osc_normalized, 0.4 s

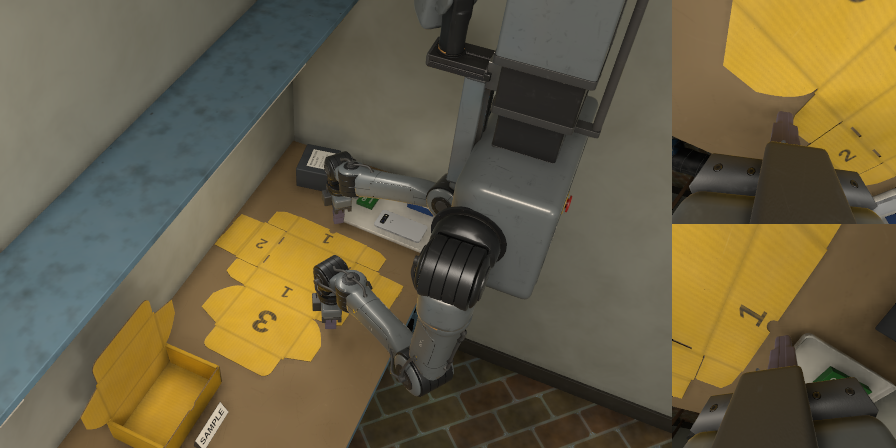R 488 -312 37, 0 0 -100, 65 -76 0, 0. L 353 28 37, 0 0 -100, 46 -89 0, 0. Base. Camera -88 1005 1603, 27 -61 -74, -91 -42 2

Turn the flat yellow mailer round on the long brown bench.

[0.009, 0.008, -0.062, 0.000, 0.000, 0.000, 1.00, 0.004, 0.005, -0.055, 0.000, 0.000, 0.000, 1.00, 0.000, 0.000, 0.000]
